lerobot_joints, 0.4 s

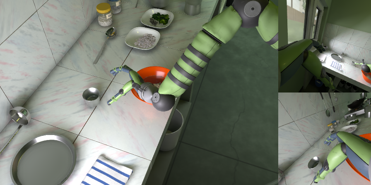R joints 50 46 27 96 42 -72 15, 669 -717 112, 71 -47 -53, -46 -87 16, 118, tips 15 -27 141, 23 110 144, 6 110 144. L joints -15 11 -6 127 -65 -29 81, 569 19 355, 11 -79 -60, -95 10 -31, 118, tips 15 27 141, 23 -110 144, 6 -110 144. Torso joints 504. Camera 826 -9 928, -23 -60 -77, -92 39 -3
{"right_j1.pos": 50.1, "right_j2.pos": 46.1, "right_j3.pos": 26.8, "right_j4.pos": 96.5, "right_j5.pos": 42.0, "right_j6.pos": -71.7, "right_j7.pos": 15.0, "right_grip.pos": 100, "right_thumb_x.pos": 14.9, "right_thumb_y.pos": -27.5, "right_thumb_z.pos": 140.9, "right_index_x.pos": 23.0, "right_index_y.pos": 109.7, "right_index_z.pos": 144.1, "right_middle_x.pos": 6.3, "right_middle_y.pos": 110.3, "right_middle_z.pos": 143.7, "left_j1.pos": -15.4, "left_j2.pos": 10.6, "left_j3.pos": -5.7, "left_j4.pos": 127.0, "left_j5.pos": -65.0, "left_j6.pos": -29.0, "left_j7.pos": 80.7, "left_grip.pos": 100, "left_thumb_x.pos": 15.1, "left_thumb_y.pos": 27.5, "left_thumb_z.pos": 140.9, "left_index_x.pos": 23.2, "left_index_y.pos": -110.2, "left_index_z.pos": 143.8, "left_middle_x.pos": 6.1, "left_middle_y.pos": -110.3, "left_middle_z.pos": 143.7, "t1.pos": 503.9}

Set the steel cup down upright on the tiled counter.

{"right_j1.pos": 50.5, "right_j2.pos": 43.1, "right_j3.pos": 27.2, "right_j4.pos": 99.8, "right_j5.pos": 43.2, "right_j6.pos": -72.1, "right_j7.pos": 15.2, "right_grip.pos": 100, "right_thumb_x.pos": 15.0, "right_thumb_y.pos": -27.9, "right_thumb_z.pos": 140.7, "right_index_x.pos": 23.0, "right_index_y.pos": 110.0, "right_index_z.pos": 144.1, "right_middle_x.pos": 6.3, "right_middle_y.pos": 110.8, "right_middle_z.pos": 143.8, "left_j1.pos": -15.4, "left_j2.pos": 10.6, "left_j3.pos": -5.7, "left_j4.pos": 127.0, "left_j5.pos": -64.9, "left_j6.pos": -29.0, "left_j7.pos": 80.6, "left_grip.pos": 100, "left_thumb_x.pos": 15.1, "left_thumb_y.pos": 27.5, "left_thumb_z.pos": 140.9, "left_index_x.pos": 23.2, "left_index_y.pos": -110.2, "left_index_z.pos": 143.8, "left_middle_x.pos": 6.1, "left_middle_y.pos": -110.3, "left_middle_z.pos": 143.7, "t1.pos": 503.9}
